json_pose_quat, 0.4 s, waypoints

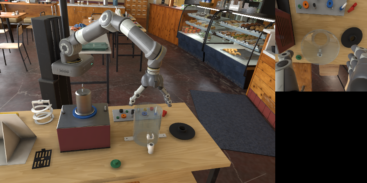R 683 -321 244, -1 0 -100, 92 40 0, 152, tips 0 -101 170, 30 101 171, 0 100 172, -30 101 171. Base. Camera 782 -1232 787, -16 87 -47, 97 21 6
{"arm": {"position": [0.683, -0.321, 0.244], "rotation": [0.003, -0.547, -0.837, 0.001], "gripper": 0.152, "thumb": [0.000, -0.101, 0.170], "index": [0.030, 0.101, 0.171], "middle": [0.000, 0.100, 0.172], "ring": [-0.030, 0.101, 0.171]}, "base": [0.000, 0.000, 0.000]}

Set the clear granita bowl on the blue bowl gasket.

{"arm": {"position": [0.683, -0.321, 0.239], "rotation": [-0.002, -0.546, -0.838, 0.000], "thumb": [0.000, -0.106, 0.168], "index": [0.030, 0.103, 0.170], "middle": [0.000, 0.103, 0.170], "ring": [-0.030, 0.104, 0.170]}}
